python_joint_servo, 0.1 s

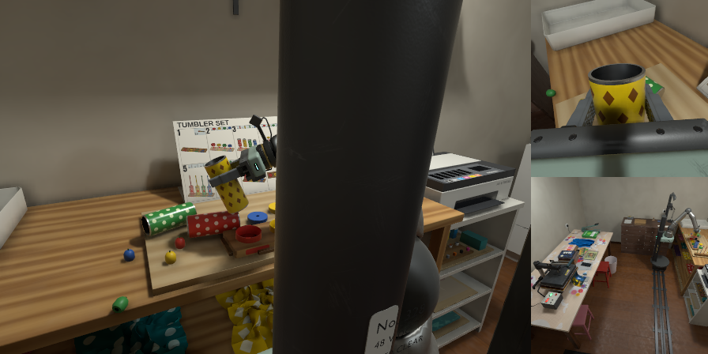R joints 9 25 -13 121 81 74 36, 518 40 184, 36 84 -41, 92 -39 0, 57. Torso joints 468. Base. Camera -148 221 419, 86 -40 -33, -42 -91 1
arm.servo_j([0.160, 0.430, -0.227, 2.119, 1.411, 1.286, 0.630])
arm.gripper.move(0.057)
torso.move(0.468)
base.move(0.000, 0.000, 0.000)

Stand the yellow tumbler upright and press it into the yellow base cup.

arm.servo_j([0.296, 0.480, -0.244, 2.141, 1.424, 1.470, 0.525])
arm.gripper.move(0.047)
